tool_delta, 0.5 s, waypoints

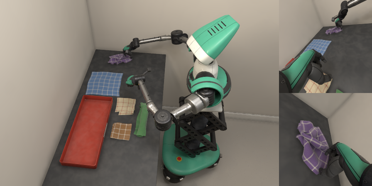R -103 1364 1696, 9 99 9, -78 1 63, 32, tips 14 14 124, 15 79 125, 7 44 74, -10 40 66, -21 39 60. L -28 1241 1211, 19 97 17, 68 0 -74, 28, tips 15 -17 124, 15 -77 126, 7 -43 74, -10 -40 66, -21 -39 60. Base. Camera 2229, 0 74 68, 100 0 0

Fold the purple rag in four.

R501500505500500500478t502516498i502485498m500500497r500500498l500500497 L500499500500500500499t500499500i500501500m500500500r500500499l500500500 B500500500
